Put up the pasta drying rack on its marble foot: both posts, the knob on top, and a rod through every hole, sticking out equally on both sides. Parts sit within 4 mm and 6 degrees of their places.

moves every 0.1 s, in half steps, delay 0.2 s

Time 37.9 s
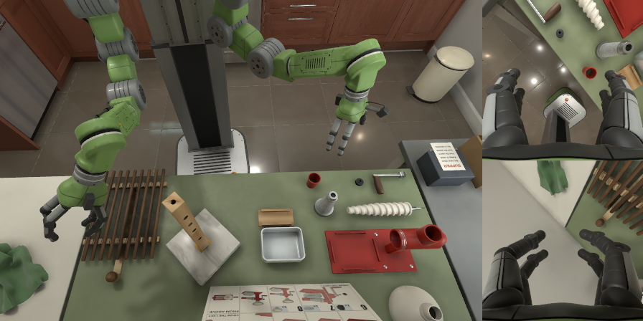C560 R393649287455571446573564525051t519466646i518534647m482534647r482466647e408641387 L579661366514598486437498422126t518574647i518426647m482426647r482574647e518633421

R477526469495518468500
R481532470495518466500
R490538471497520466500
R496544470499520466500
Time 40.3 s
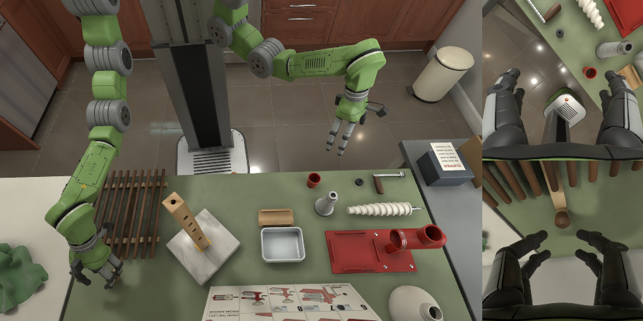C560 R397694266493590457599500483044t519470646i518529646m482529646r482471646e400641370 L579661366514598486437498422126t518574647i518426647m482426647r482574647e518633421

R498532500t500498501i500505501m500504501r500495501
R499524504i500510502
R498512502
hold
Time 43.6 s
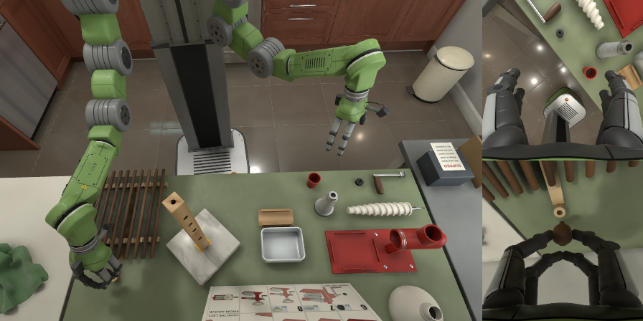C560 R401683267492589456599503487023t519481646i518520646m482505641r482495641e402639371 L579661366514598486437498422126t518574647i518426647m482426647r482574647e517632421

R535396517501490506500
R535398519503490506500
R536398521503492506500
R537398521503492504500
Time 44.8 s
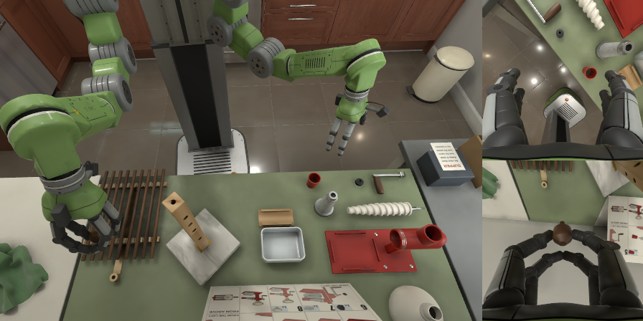C560 R427622278497590457599509510023t519481646i518520646m482505641r482495641e415612366 L579661366514598486437498422126t518574647i518426647m482426647r482574647e517632421

R564418525501484496500
R571424526501482494500
R577432527501482494500
R581444526501482494500
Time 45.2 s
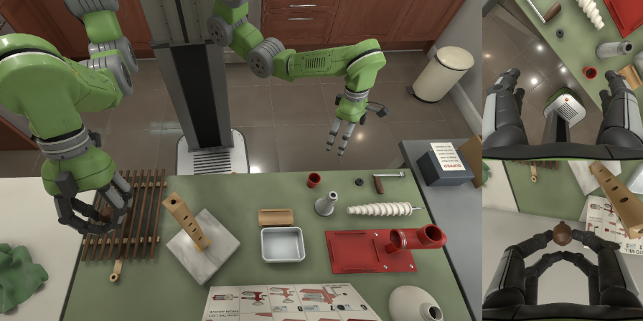C560 R444602284505590457597505523023t519481646i518520646m482505641r482495641e421598365 L579661366514598486437498422126t518574647i518426647m482426647r482574647e517632421

R584460524501482492500
R582476522501482492500
R563496517499488494500
R540512512499492496500
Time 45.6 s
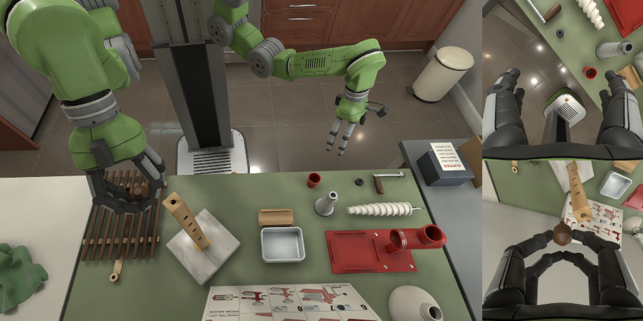C560 R463595288515590459593501536023t519481646i518520646m482505641r482495641e428590365 L579661366514598486437498422126t518574647i518426647m482426647r482574647e517632421

R517516508
R503512504
R496508503
hold
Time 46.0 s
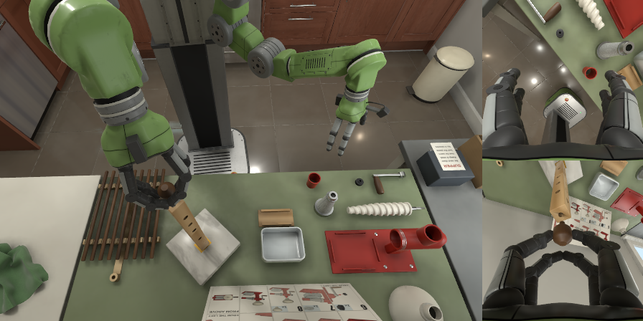C560 R467598289517590460593500538023t519481646i518520646m482505641r482495641e431593366 L579661366514598486437498422126t518574647i518426647m482426647r482574647e517632421

hold
hold
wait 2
R494498503
hold
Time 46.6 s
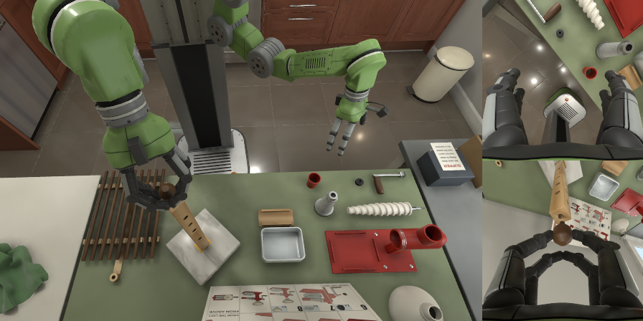C560 R467598289517590460593500538023t519481646i518520646m482505641r482495641e431594366 L579661366514598486437498422126t518574647i518426647m482426647r482574647e517632421

hold
hold
R496502503
R496506503
R496510503e496508503
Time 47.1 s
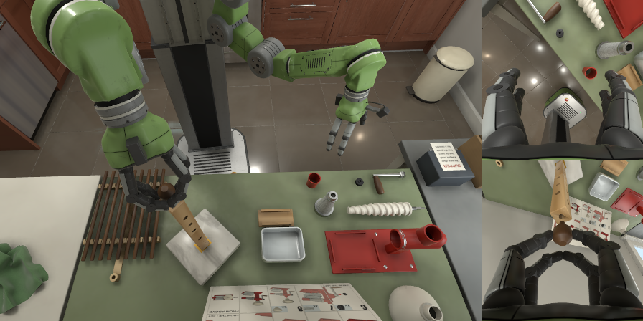C560 R467599289517590460593500538023t519481646i518520646m482505641r482495641e430594366 L579661366514598486437498422126t518574647i518426647m482426647r482574647e517632421

R494512503e497506507 Le501504496
R494514503
R496512503
R498512502
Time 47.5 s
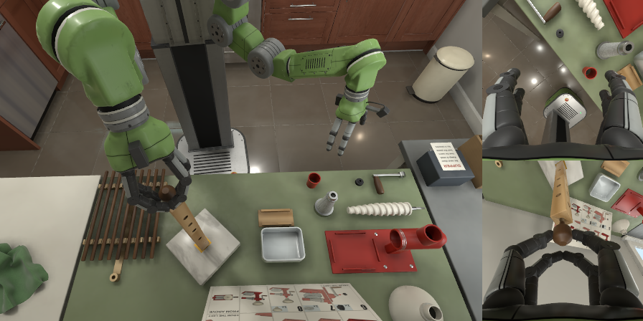C560 R466602289517590460593500538023t519481646i518520646m482505641r482495641e430596367 L579661366514598486437498422126t518574647i518426647m482426647r482574647e518633421

R498512502
R496514503
R496518503
R496516503502500500500
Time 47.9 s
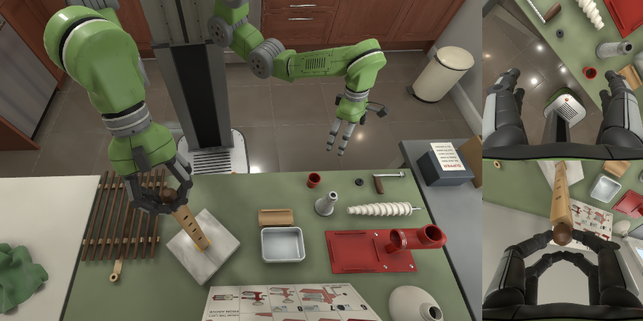C560 R466605289517590460593500538023t519481646i518520646m482505641r482495641e430598367 L579661366514598486437498422126t518574647i518426647m482426647r482574647e518633421

R496510503
hold
R498502502
hold
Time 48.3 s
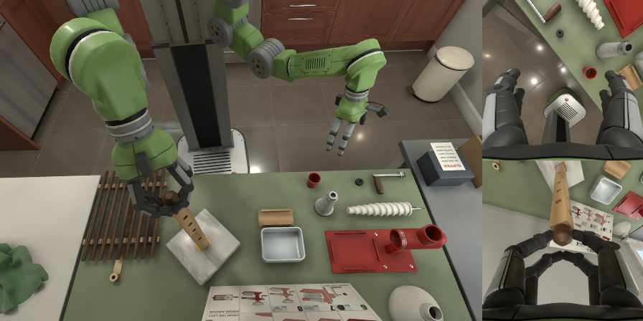C560 R466607289517590460593499538023t519481646i518520646m482505641r482495641e429600367 L579661366514598486437498422126t518574647i518426647m482426647r482574647e518633421

hold
Rt500515495i500478492m500490496r500510496
Rt500505499i500492498m500497499r500503499
Rt500499500i500501500m500501500r500499500
Rt500499500i500501500
Rt500498500i500502500m500502500r500499500
Rt500498500i500502500m500502500r500498500
R496496503t500494500i500505500m500508501r500492501
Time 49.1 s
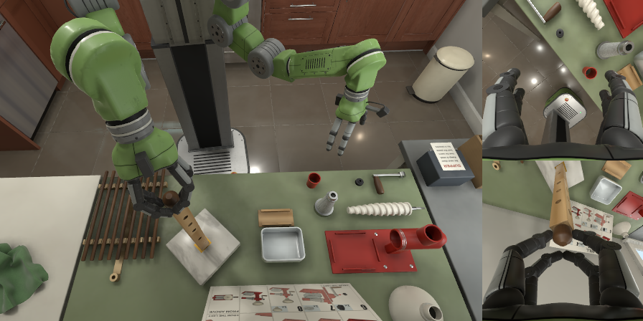C560 R466607289517590461593499538028t518478646i518522646m482507642r482493642e429600367 L579661366514598486437498422126t518574647i518426647m482426647r482574647e518633421

R496496503t500489500i500511500m500519503r500481503
Rt500492500i500508500m500520504r500480504
Rm500516503r500484503
Rm500509502r500491502
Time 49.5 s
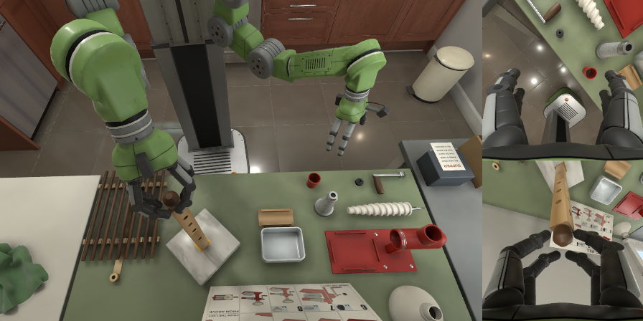C560 R466607289517590461593499538045t518469646i518530647m482522644r482478644e429600367 L579661366514598486437498422126t518574647i518426647m482426647r482574647e518633421

Rr500495501
Rm500503501
hold
R498496502
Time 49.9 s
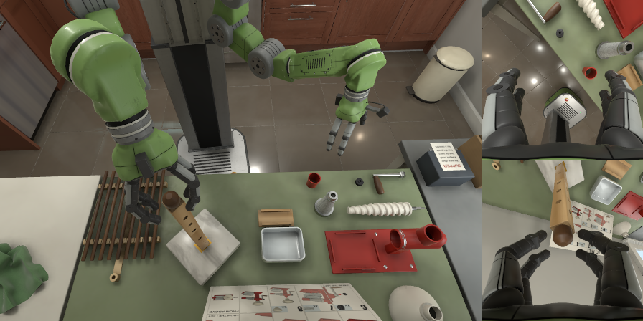C560 R466607289517590461593499538047t518468646i518531647m482532647r482469646e429600367 L579661366514598486437498422126t518574647i518426647m482426647r482574647e518633421

hold
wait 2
R495490505t500505500i500495500m500494500r500505500
R493480509t500511500i500489500m500489500r500511500
R492462513t500512500i500488500m500488500r500512500
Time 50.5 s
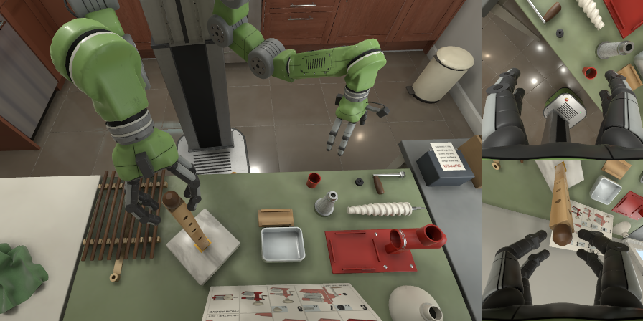C560 R466606289517590461593499538046t518469646i518531647m482531647r482469646e429599367 L579661366514598486437498422126t518574647i518426647m482426647r482574647e518633421

R491450520498500500500t500505499i500492498m500492498r500507498
R481452535495498507500t500501500i500499500m500498500r500501500
R470466553492498513500t500502499i500497499m500497499r500503499
R457496565489500518500t500510497i500487496m500487496r500513496
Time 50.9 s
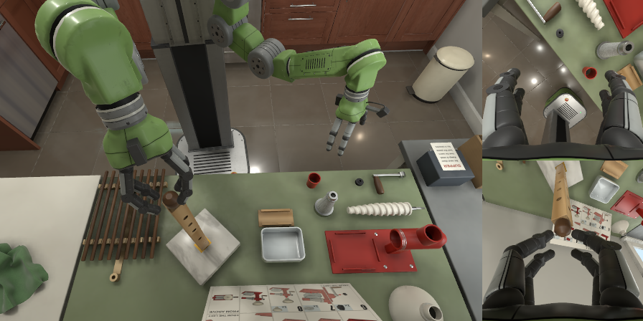C560 R464597293515590459592502538025t518479646i518520646m482520646r482480645e429594370 L579661366514598486437498422126t518574647i518426647m482426647r482574647e518633421

R452528570489502522500t500501501i500499501m500499501r500500501
R449558564491506522500t500502500i500497499m500496499r500503499
R451578554495508519500t500496502i500506502m500506502r500495502
R456592543498508516500i500503501r500497501
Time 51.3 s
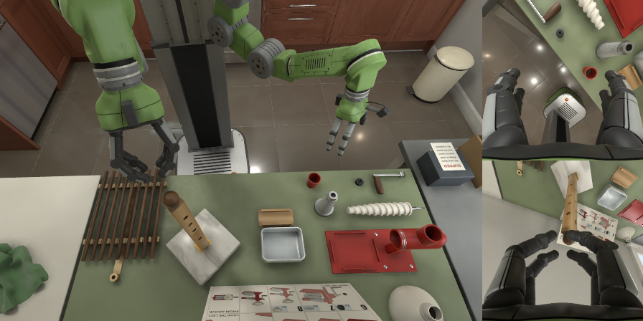C560 R456600306505587452592516537015t518484645i518515645m482514645r482485645e425602385 L579661366514598486437498422126t518574647i518426647m482426647r482574647e518633421

R459596536502510514500
R460600532506512511500m500502501
R462602530508514511500
R462602530510516511500
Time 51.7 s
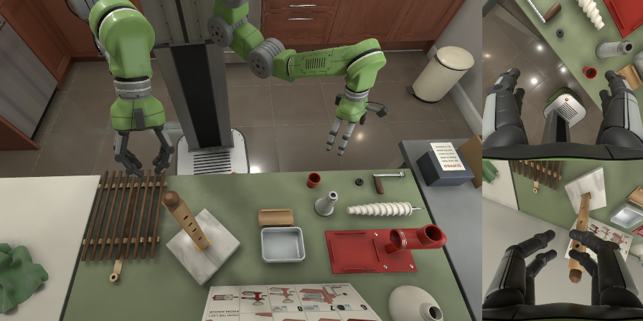C560 R447619315492586450592526531021t518481646i518518646m482518646r482481646e420618395 L579661366514598486437498422126t518574647i518426647m482426647r482574647e518633421

R464602530509516509500
R468600527511516508500
R468600527513516508500
R468600527515516506500
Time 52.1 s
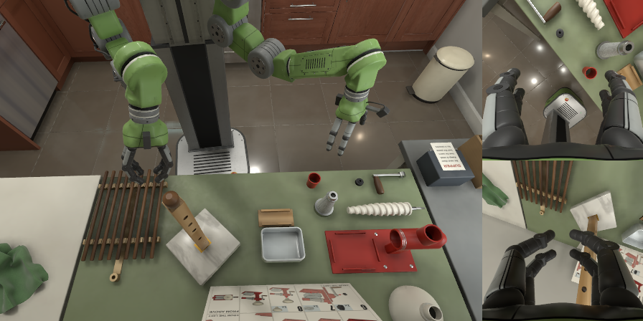C560 R438644322480589459593531521021t518481646i518518646m482519647r482481646e416630402 L579661366514598486437498422126t518574647i518426647m482426647r482574647e518633421

R468602529517518506500
R470600529519520507500
R470598531521520507500
R471596535521520507500
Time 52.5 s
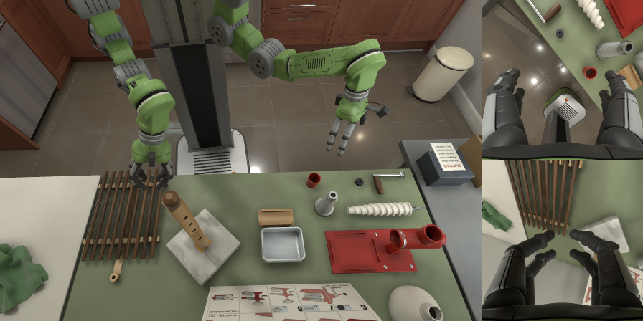C560 R431666328471592473593533512021t518481646i518518646m482519647r482481646e413638406 L579661366514598486437498422126t518574647i518426647m482426647r482574647e518633421

R471596537523520507500
R476588532519518505500
R483576525515514504500
R490554516509508503500
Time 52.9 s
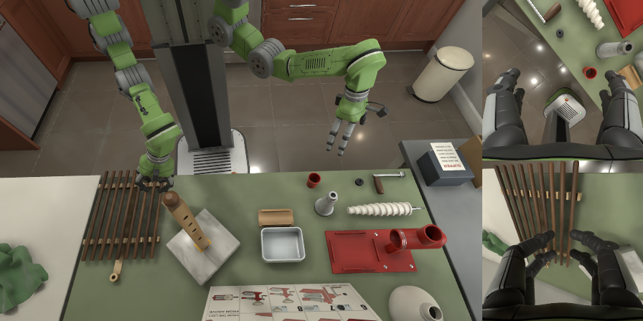C560 R426685335464593491593536505021t518481646i518518646m482519647r482481646e412644406 L579661366514598486437498422126t518574647i518426647m482426647r482574647e518633421

R495530507504502499500
R496512503
hold
R498500502
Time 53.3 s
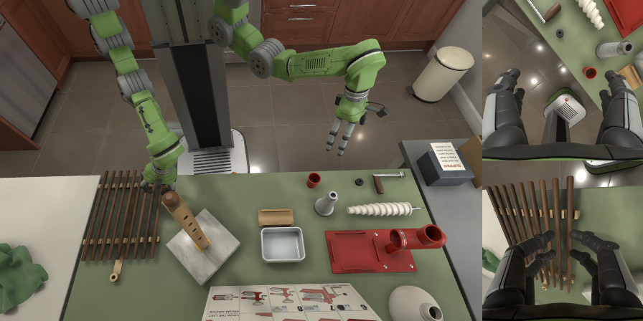C560 R424695337463593499593537503021t518481646i518518646m482519647r482481646e411647406 L579661366514598486437498422126t518574647i518426647m482426647r482574647e518633421

hold
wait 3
R500500500
hold
hold
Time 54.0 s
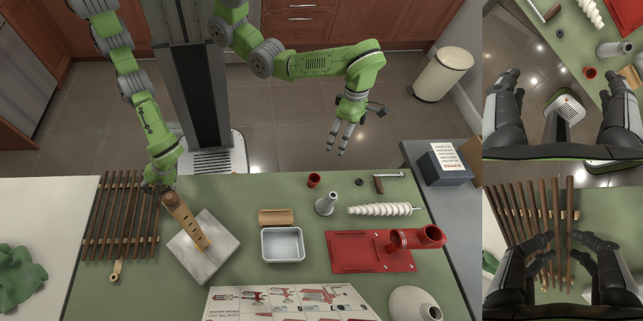C560 R424696337463593498593537503021t518481646i518518646m482519647r482481646e411647406 L579661366514598486437498422126t518574647i518426647m482426647r482574647e518633421

hold
R498506502
R498516502
R498528500
R498536500500502500500
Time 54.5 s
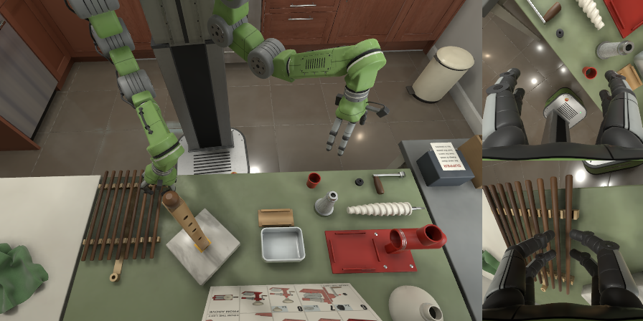C560 R425698337463593498593537503021t518481646i518518646m482519647r482481646e411648406 L579661366514598486437498422126t518574647i518426647m482426647r482574647e518633421

R498534502
R498530502500500500500
R498522502
R498512502
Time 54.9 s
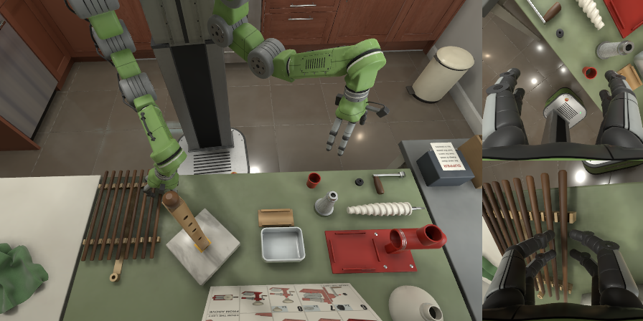C560 R425705337463593499593537502021t518481646i518518646m482519647r482481646e411651406 L579661366514598486437498422126t518574647i518426647m482426647r482574647e518633421

R498504502
hold
hold
R496498501t500502500i500498500m500497500r500502500
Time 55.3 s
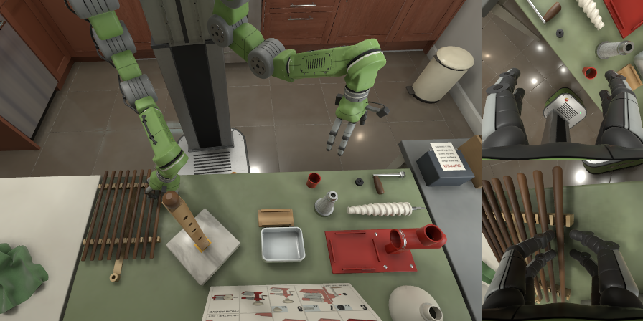C560 R425707337463593499593537502021t518481646i518518646m482519647r482481646e411652406 L579661366514598486437498422126t518574647i518426647m482426647r482574647e518633421

Rt500505500i500496500m500495500r500504500
R494500501m500495500
R494500501t500505500i500496500m500495500r500504500
Rt500505500i500496500m500495500r500504500
